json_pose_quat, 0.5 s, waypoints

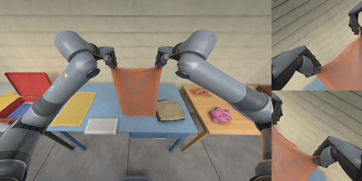R 577 -119 1459, 34 17 -92, 91 19 37, 0, tips 15 37 124, 24 51 125, 6 52 126, -13 47 121. L 574 114 1460, 36 -17 -92, -90 20 -39, 0, tips 15 -37 124, 24 -49 125, 6 -50 125, -13 -48 121. Base. Head 0 43. Camera 133 0 1688, 73 0 -68, 0 -100 0
{"right": {"position": [0.577, -0.119, 1.459], "rotation": [0.082, 0.611, 0.767, 0.176], "gripper": 0.000, "thumb": [0.015, 0.037, 0.124], "index": [0.024, 0.051, 0.125], "middle": [0.006, 0.052, 0.126], "ring": [-0.013, 0.047, 0.121]}, "left": {"position": [0.574, 0.114, 1.460], "rotation": [0.088, -0.607, 0.768, -0.182], "gripper": 0.000, "thumb": [0.015, -0.037, 0.124], "index": [0.024, -0.049, 0.125], "middle": [0.006, -0.050, 0.125], "ring": [-0.013, -0.048, 0.121]}, "base": [0.000, 0.000, 0.000], "head": [0.000, 0.750]}

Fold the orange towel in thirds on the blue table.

{"right": {"position": [0.657, -0.119, 1.469], "rotation": [0.079, 0.612, 0.767, 0.177], "thumb": [0.021, 0.068, 0.110], "index": [0.022, 0.031, 0.116], "middle": [0.006, 0.041, 0.120], "ring": [-0.012, 0.048, 0.121]}, "left": {"position": [0.664, 0.114, 1.470], "rotation": [0.089, -0.608, 0.767, -0.182], "thumb": [0.021, -0.068, 0.110], "index": [0.022, -0.031, 0.116], "middle": [0.006, -0.040, 0.120]}}
